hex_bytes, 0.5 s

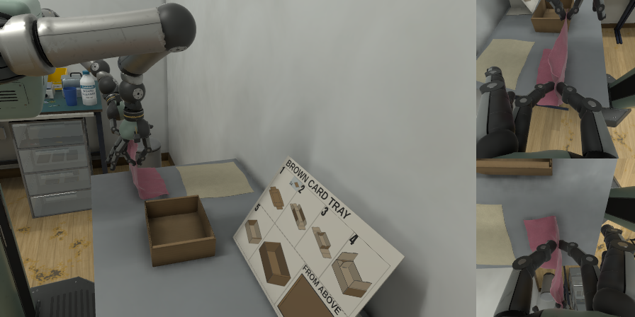R -293 520 967, 0 100 1, -91 0 -41, 0, tips 0 -7 147, 23 78 145, 0 10 148, -23 87 141. L -379 521 1160, 47 62 -63, -87 18 -47, 0, tips 0 10 146, 23 -89 140, 0 -8 149, -23 -78 145. Base. Camera 670, 3 45 89, 100 -8 0

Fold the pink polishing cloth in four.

80897196B800800800FF280080080080080080080080080080080080070F9A18A58078037F7FF5800800800800800800800800800800800800800800800
